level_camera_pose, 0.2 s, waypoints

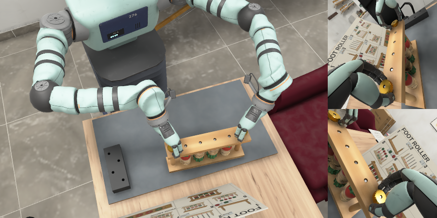R -20 910 397, 0 100 0, 52 0 -86, 33, tips 13 17 104, 18 62 105, 3 62 105. L 205 911 445, 0 100 0, 60 0 80, 28, tips 13 -20 104, 18 -61 105, 4 -61 105. Camera 1077, -5 86 51, 100 5 0
R495728349500600500552500414033t500500500i500500500m500500500 L551728361500600500560500580028t500500500i500500500m500500500

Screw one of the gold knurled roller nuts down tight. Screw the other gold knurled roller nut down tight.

R495727349500600500576500435034 L551728361500600500531500595036t500504501i500497500m500498501
